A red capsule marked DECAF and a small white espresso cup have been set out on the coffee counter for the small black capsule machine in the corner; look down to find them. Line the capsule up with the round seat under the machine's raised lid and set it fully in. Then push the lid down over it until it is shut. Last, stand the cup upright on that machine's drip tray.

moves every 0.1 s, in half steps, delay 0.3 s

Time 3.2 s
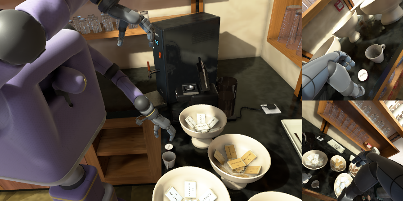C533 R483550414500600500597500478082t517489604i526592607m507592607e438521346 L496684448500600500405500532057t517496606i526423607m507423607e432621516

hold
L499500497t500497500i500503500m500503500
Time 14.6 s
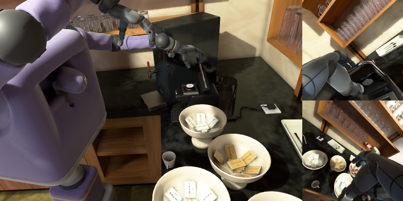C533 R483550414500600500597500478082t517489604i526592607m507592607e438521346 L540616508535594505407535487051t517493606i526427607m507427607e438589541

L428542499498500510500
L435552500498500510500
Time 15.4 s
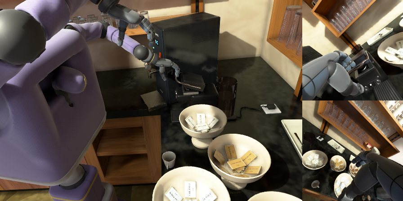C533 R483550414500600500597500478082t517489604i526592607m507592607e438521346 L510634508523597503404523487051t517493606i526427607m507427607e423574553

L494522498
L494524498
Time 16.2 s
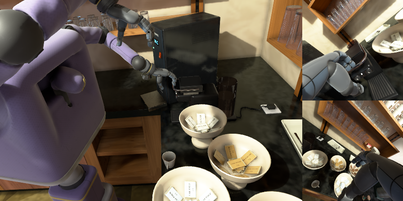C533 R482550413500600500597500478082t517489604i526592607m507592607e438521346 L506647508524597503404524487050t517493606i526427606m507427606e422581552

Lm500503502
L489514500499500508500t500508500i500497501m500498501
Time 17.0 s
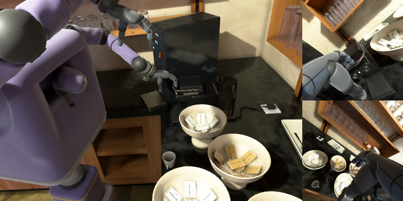C533 R482550414500600500597500478082t517489604i526592607m507592607e438521346 L506647508521598502403521487076t517505606i526414607m507414607e422582551

L458524412468490497500
L464532412466490498500
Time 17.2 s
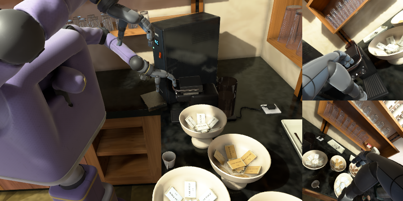C533 R482550413500600500597500478082t517489604i526592607m507592607e438521346 L502644501521598498403520484080t517507605i526411607m507411607e421582551

L470538417466490498500
L474542419467488496500
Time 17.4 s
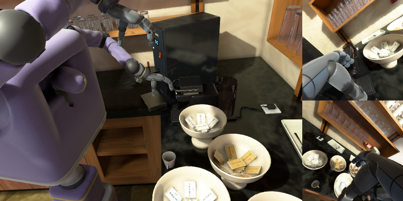C533 R483550413500600500597500478082t517489604i526592607m507592607e438521346 L497646491522597489404519478080t517507605i526411606m507411606e420588550

L480548420468488497500
L485552419468490497500e472576438
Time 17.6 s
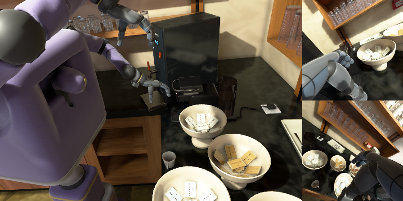C533 R482550414500600500597500478082t517489604i526592607m507592607e438521346 L493649481523595477405517472080t517507605i526412606m507412606e418597546

L487556420467490496500e472568433
L489560419468490497500
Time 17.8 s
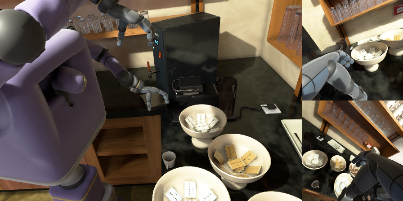C533 R483550414500600500597500478082t517489604i526592607m507592607e438521346 L491654472525591467407514466080t517507605i526412606m507412606e415606541

L490560422472490499500
L489554425477492499500
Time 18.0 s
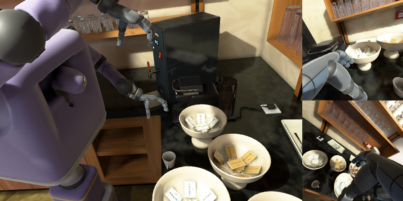C533 R482550414500600500597500478082t517489604i526592607m507592607e438521346 L489660463528586457408510461080t517507605i526412606m507412606e411615534

L489540439485496500500
L490524458492498499500
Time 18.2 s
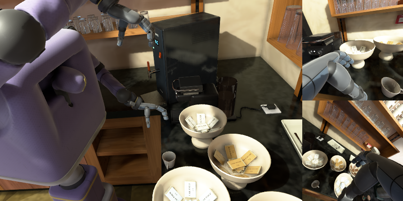C533 R483550414500600500597500478082t517489604i526592607m507592607e438521346 L488667455530580448410505456080t517507605i526412606m507412606e408622526

L494510480
L496502494
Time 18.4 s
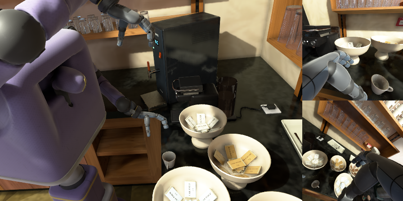C533 R483550414500600500597500478082t517489604i526592607m507592607e438521346 L487673446532575442412501453080t517507605i526412606m507412606e404628517

hold
hold
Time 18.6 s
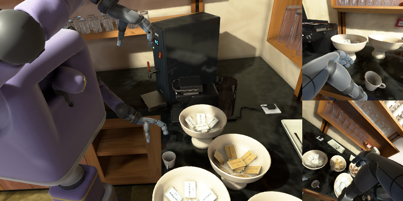C533 R482550413500600500597500478082t517489604i526592607m507592607e438521346 L487676441533573440412500452080t517507605i526412606m507412606e403631512

hold
hold
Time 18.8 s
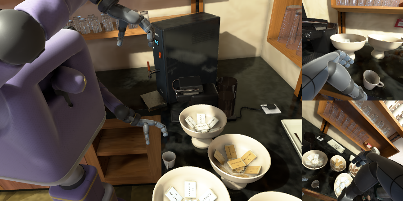C533 R482550413500600500597500478082t517489604i526592607m507592607e438521346 L486677441533572440412500452080t517507605i526412606m507412606e402631511

L500498500
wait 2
L497498501
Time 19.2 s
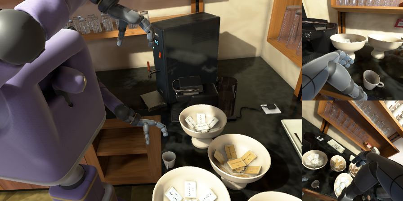C533 R482550413500600500597500478082t517489604i526592607m507592607e438521346 L486677441533573440412500452080t517507605i526412606m507412606e403631511

hold
hold
L509512484t500497501i500502500m500501500e517506486
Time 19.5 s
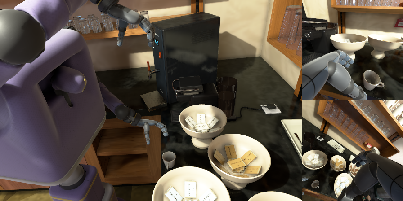C533 R483550413500600500597500478082t517489604i526592607m507592607e438521346 L487677441533573440412500452080t517507605i526412606m507412606e403631511

L521528472t500491502i500506501m500504501
L530540461502500501500t500496501i500503500m500501500
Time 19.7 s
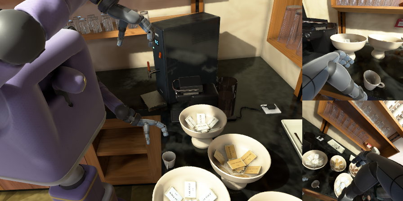C533 R483550413500600500597500478082t517489604i526592607m507592607e438521346 L487677441533573440412500452080t517507605i526412606m507412606e403631511

L531546453t500491501i500506500m500503500
L531546448t500503499i500499500m500499500
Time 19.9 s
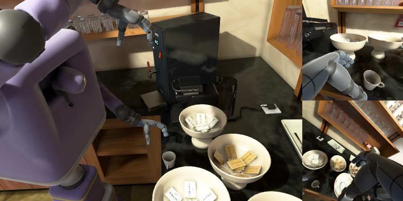C533 R482550414500600500597500478082t517489604i526592607m507592607e438521346 L488678440533572439412500452079t517507605i526412606m507412606e404632510

L526542450t500497500i500505500m500502500
L519532460t500506499i500499500m500499500
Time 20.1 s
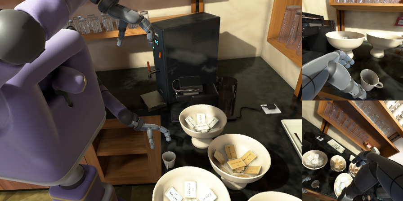C533 R483550414500600500597500478082t517489604i526592607m507592607e438521346 L491683436533573440412500452071t517502607i526415607m507415607e407634505

L513520475t500504499
L506508487
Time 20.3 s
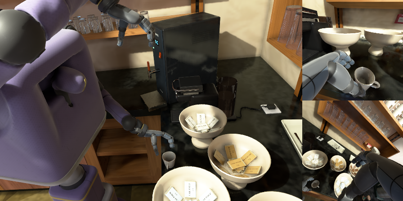C533 R483550413500600500597500478082t517489604i526592607m507592607e438521346 L495688430533573440412500452068t517499607i526416607m507416607e410635497

hold
hold
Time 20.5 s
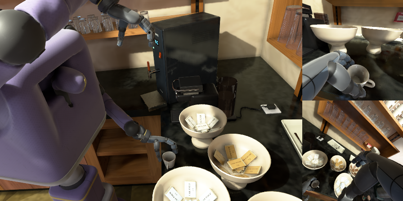C533 R483550413500600500597500478082t517489604i526592607m507592607e438521346 L497692426533573440412500452068t517501607i526417607m507417607e412636490

Lt500495500i500504500m500504500
hold
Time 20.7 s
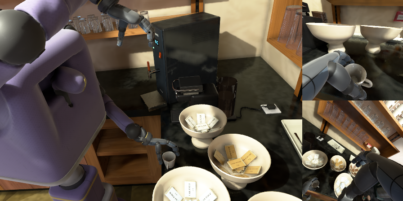C533 R482550413500600500597500478082t517489604i526592607m507592607e438521346 L498694424533573440412500452073t517504606i526415607m507415607e413636488

Li500504500m500504500
Lt500496500i500504500m500504500
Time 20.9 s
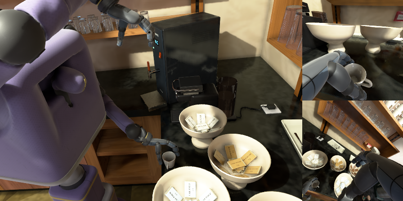C533 R482550413500600500597500478082t517489604i526592607m507592607e438521346 L498694424533573440412500452073t517504606i526415607m507415607e413636488

Lt500496500i500505500m500505500
Lt500496500
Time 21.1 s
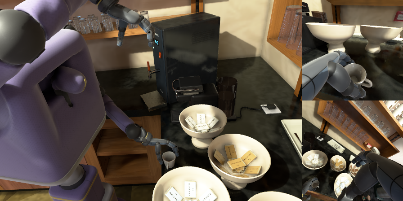C533 R482550413500600500597500478082t517489604i526592607m507592607e438521346 L498694424533573440412500452065t517500606i526419607m507419607e413636488

Lt500496500i500505500m500505500
Lt500496500i500505500m500505500
Lt500499500i500500499m500505500
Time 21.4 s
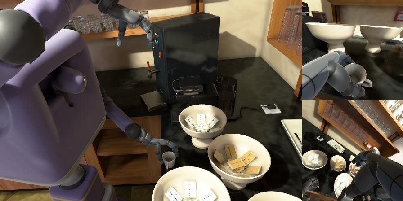C533 R482550413500600500597500478082t517489604i526592607m507592607e438521346 L498694424533573440412500452060t517498606i526421607m507421607e413636488

Lt500501500i500499500m500501500
Lt500494500i500504500m500502500
Lt500486500i500509499m500505500
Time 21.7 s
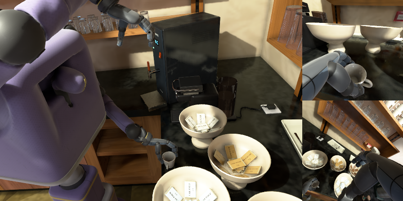C533 R483550413500600500597500478082t517489604i526592607m507592607e438521346 L498694424533573440412500452054t517495606i526425607m507425607e413636488

Lt501481499i500513498m500507499
hold
Lt501481498i500513498m500507499
hold
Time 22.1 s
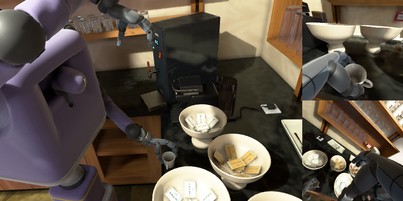C533 R482550413500600500597500478082t517489604i526592607m507592607e438521346 L498694424533573440412500452053t517495606i526426607m507426607e413636488

hold
L498488514500498500500
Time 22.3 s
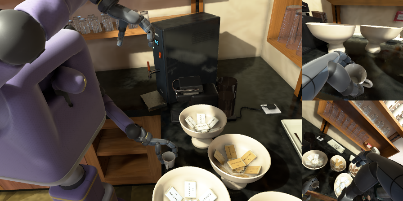C533 R482550413500600500597500478082t517489604i526592607m507592607e438521346 L498694424533573440412500452051t517494606i526427606m507427606e413636488

L500478535500496500500e500496535
L501472559500490500500e492494549
L498470575500484500500e481494549
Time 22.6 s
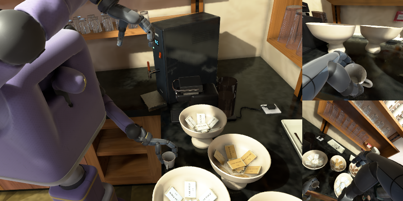C533 R482550413500600500597500478082t517489604i526592607m507592607e438521346 L498694424533573440412500452051t517494606i526427606m507427606e413636488

L499474589500476500500e473492543
L500478596498470499500e471492537
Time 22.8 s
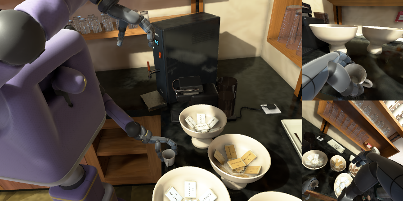C533 R482550413500600500597500478082t517489604i526592607m507592607e438521346 L498692428533573441413500451051t516494606i526427606m507427606e412636492

L502482597499468497500e474494530
L506486596501466498500
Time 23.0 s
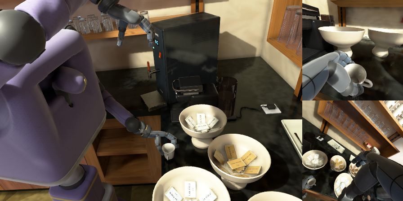C533 R483550413500600500597500478082t517489604i526592607m507592607e438521346 L499689436537573443416500446051t516494606i526427606m507427606e410635497

L509486595500464500500
L510488592500464500500
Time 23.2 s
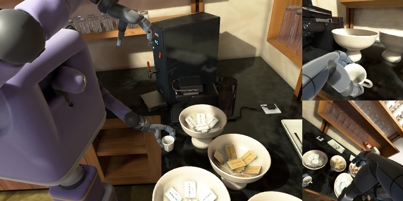C533 R482550414500600500597500478082t517489604i526592607m507592607e438521346 L499687447543573447422499437051t516494606i526427606m507427606e407634501

L515490591500466500500e498498510
L517490592500466500500e507496509
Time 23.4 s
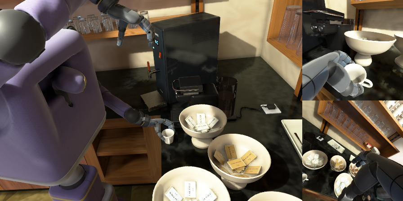C533 R482550414500600500597500478082t517489604i526592607m507592607e438521346 L500685458550573453431500428051t516494606i526427606m507427606e404634504

L523490593503466499500e513496506
L527494593501468498500e521498502
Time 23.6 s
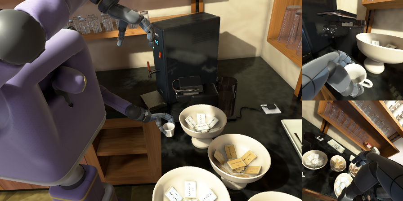C533 R483550414500600500597500478082t517489604i526592607m507592607e438521346 L502684468555573460442500419051t516494606i526427606m507427606e402634505

L535498591500470500500e530498502
L539500587500474500500e539496501
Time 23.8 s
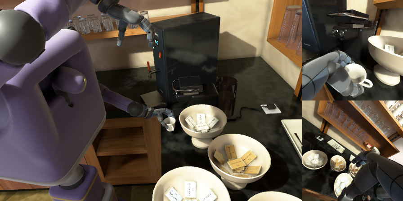C533 R483550413500600500597500478082t517489604i526592607m507592607e438521346 L504683479560573467452499412051t516494606i526427606m507427606e402633507

L544504576500482500500t503482498e544494504
L543508562e546492505
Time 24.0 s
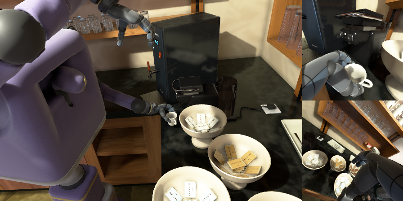C533 R483550414500600500597500478082t517489604i526592607m507592607e438521346 L507683489564573475463500407051t516494606i526427606m507427606e404633507

L534510543500496500500e539492501
L522506525
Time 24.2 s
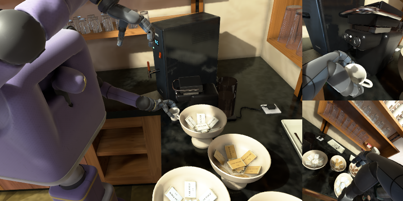C533 R483550414500600500597500478082t517489604i526592607m507592607e438521346 L512684499566573481473500404051t516494606i526427606m507427606e408633507

L510502511
hold
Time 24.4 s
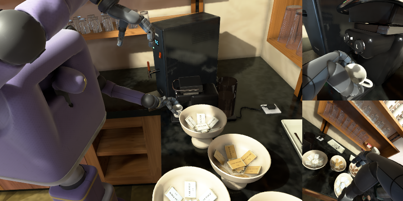C533 R483550414500600500597500478082t517489604i526592607m507592607e438521346 L517685506566573483476499403051t517494606i526427606m507427606e413632508

hold
hold
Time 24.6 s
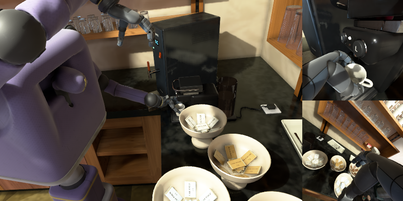C533 R483550414500600500597500478082t517489604i526592607m507592607e438521346 L520686510567573484477499403051t518494606i526427606m507427606e416631508

hold
hold
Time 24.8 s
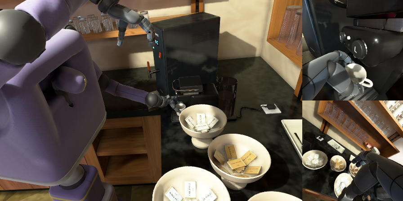C533 R482550414500600500597500478082t517489604i526592607m507592607e438521346 L521687510567573484477499403051t518494606i526427606m507427606e417631508

L497496497
hold
L497496497
Lt501482498
hold
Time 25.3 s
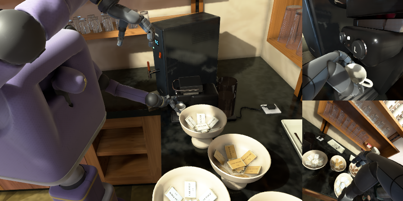C533 R483550414500600500597500478082t517489604i526592607m507592607e438521346 L521687510567573484477499403051t518494606i526427606m507427606e417631508

hold
L498498499
L498502499
L496504498
L496504498
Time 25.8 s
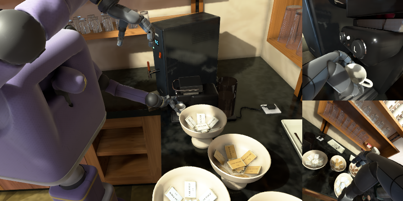C533 R483550414500600500597500478082t517489604i526592607m507592607e438521346 L521687510567573484477499403051t517494605i526427606m507427606e416631508

L498502499
L499500497
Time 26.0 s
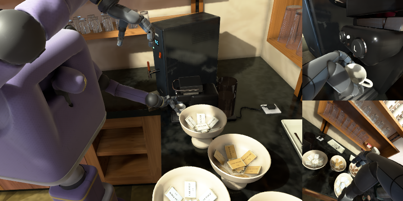C533 R483550414500600500597500478082t517489604i526592607m507592607e438521346 L521687510567573484477499403051t517494605i526427606m507427606e417631507

L497500497
L496502498
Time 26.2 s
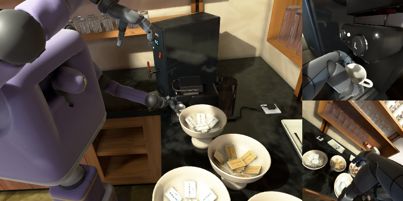C533 R483550414500600500597500478082t517489604i526592607m507592607e438521346 L521688510567573484477499403051t517494605i526427606m507427606e417631507

hold
L496496498
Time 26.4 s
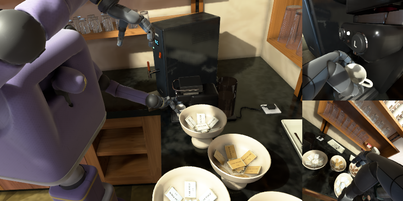C533 R483550414500600500597500478082t517489604i526592607m507592607e438521346 L521688510567573484477499403051t517494605i526427606m507427606e417631507

hold
hold
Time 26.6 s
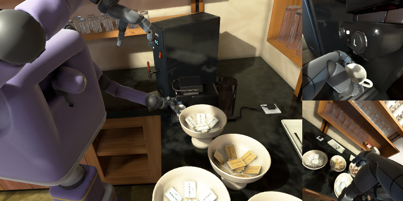C533 R483550414500600500597500478082t517489604i526592607m507592607e438521346 L521689510567573484477500403051t517494605i526427606m507427606e417631506

hold
hold
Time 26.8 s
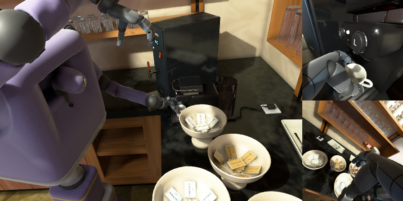C533 R482550413500600500597500478082t517489604i526592607m507592607e438521346 L521689510567573484477500403051t517494605i526427606m507427606e417631506

hold
Lt500484499i500510499m500505500
Lt500493500i500504500m500502500
Lt500501500i500499500m500499500
Lt500503500i500497500m500497500
Lt500504500i500495500m500495500
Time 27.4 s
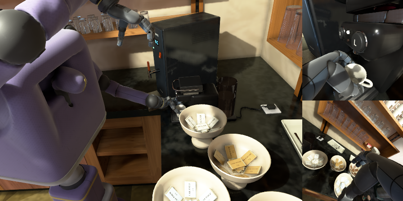C533 R483550414500600500597500478082t517489604i526592607m507592607e438521346 L521689510567573484477499403051t517494605i526427606m507427606e417631507

Lt500510500i500489500m500490500
Lt500508500i500492500m500492500
